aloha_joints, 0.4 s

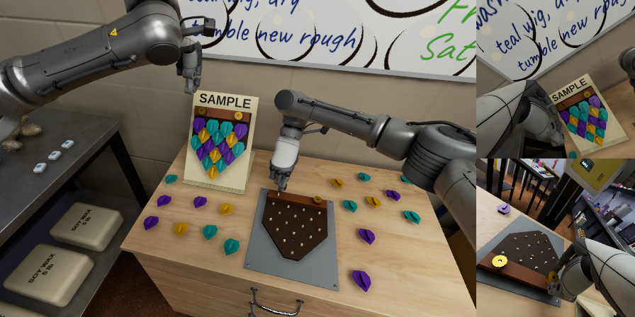R joints 73 31 -69 72 114 -96 -106, 614 -85 77, 0 0 -100, -94 34 0, 9, tips 16 33 134, 17 69 135, 7 49 68, -11 46 60. L joints 74 55 -48 119 61 -97 71, 654 163 362, 0 0 -100, -100 0 0, 5, tips 17 -35 122, 19 -66 124, 7 -47 80, -11 -44 71. Torso joints 729. Base. Camera 139 9 632, 72 7 -69, 9 -100 0
[1.290, 0.957, -0.840, 2.076, 1.064, -1.699, 1.245, 0.05, 0.017, -0.035, 0.122, 0.019, -0.066, 0.124, 0.007, -0.047, 0.080, -0.011, -0.044, 0.071, 1.269, 0.533, -1.210, 1.253, 1.994, -1.678, -1.848, 0.09, 0.016, 0.033, 0.134, 0.017, 0.069, 0.135, 0.007, 0.049, 0.068, -0.011, 0.046, 0.060, 0.729, 0.000, 0.000, 0.000]

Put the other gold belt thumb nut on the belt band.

[1.290, 0.958, -0.840, 2.076, 1.064, -1.698, 1.245, 0.04, 0.017, -0.035, 0.122, 0.019, -0.066, 0.124, 0.007, -0.047, 0.081, -0.011, -0.044, 0.071, 1.261, 0.483, -1.226, 1.220, 1.960, -1.707, -1.923, 0.00, 0.017, 0.051, 0.128, 0.019, 0.052, 0.129, 0.007, 0.048, 0.068, -0.011, 0.046, 0.060, 0.729, 0.000, 0.000, 0.000]
